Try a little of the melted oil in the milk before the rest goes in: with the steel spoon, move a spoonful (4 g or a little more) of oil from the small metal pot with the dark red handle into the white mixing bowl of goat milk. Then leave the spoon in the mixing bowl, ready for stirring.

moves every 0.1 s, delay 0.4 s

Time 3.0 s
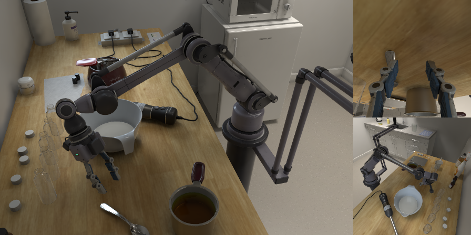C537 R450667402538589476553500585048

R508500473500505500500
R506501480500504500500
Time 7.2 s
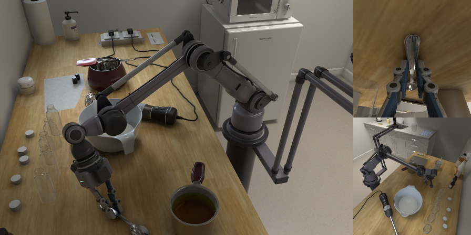C537 R456674385536589472562500578012

R527461502508520500500
R536464503510527499500
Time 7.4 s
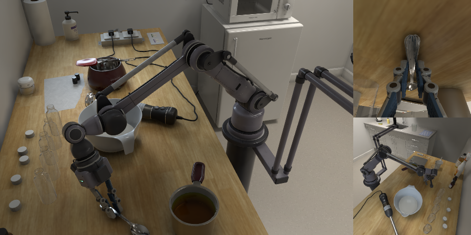C537 R456672385535589472562500578012

R542471503510531499500
R545477504510533500500
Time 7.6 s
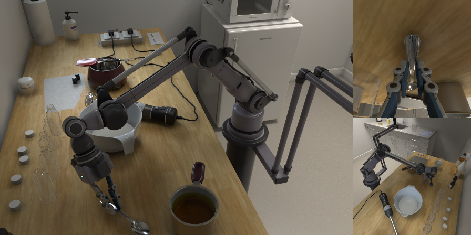C537 R459665385534590472567498574012

R546482504508534500500
R546485503507536499500
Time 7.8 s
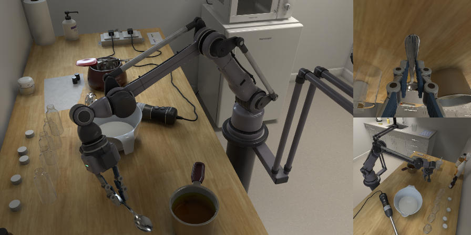C537 R465657385529592473579494562012

R546487503506536499500
R546488503505536500500
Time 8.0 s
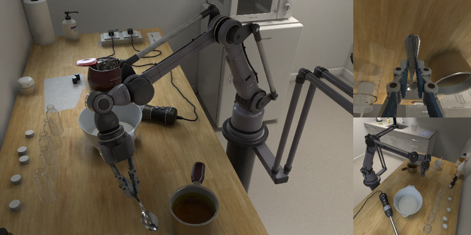C537 R475651386523594474591489540012

R547490504504537500500
R546491504503536500500
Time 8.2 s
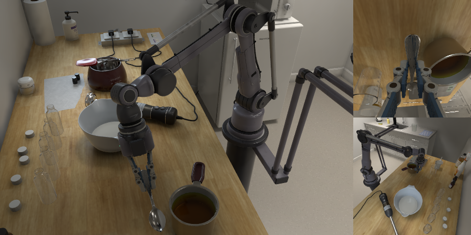C537 R485647387515595474598488514012

R544493503501534500500
R540495503500532501500
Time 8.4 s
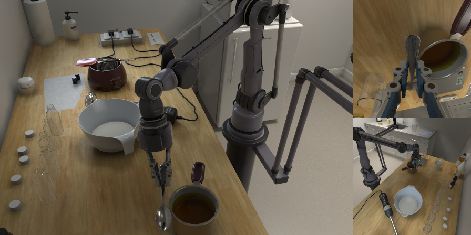C537 R495644388508597476598488487012

R533498502499526500500
R525501502499520500500
